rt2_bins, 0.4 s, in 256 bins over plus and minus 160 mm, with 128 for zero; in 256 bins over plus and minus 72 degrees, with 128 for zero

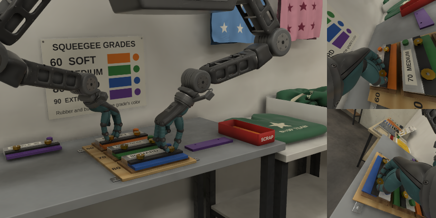R 52 -18 902, 0 0 -100, 16 99 0, 17, tips 14 30 124, 24 62 125, 6 61 125, -10 42 57. L 288 65 902, -1 0 -100, -43 90 1, 30, tips 16 -25 124, 24 -69 125, 7 -69 125, -10 -40 64. Base. Camera -773 578 1236, 80 -56 -21, -58 -82 -3

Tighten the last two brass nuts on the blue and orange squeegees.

0 128 128 127 128 128 54 251 128 128 128 128 128 128 128 128 128 128 128 128 128 128 127 128 128 202 201 127 124 128 128 131 128 128 132 128 128 128 129 128 128 128
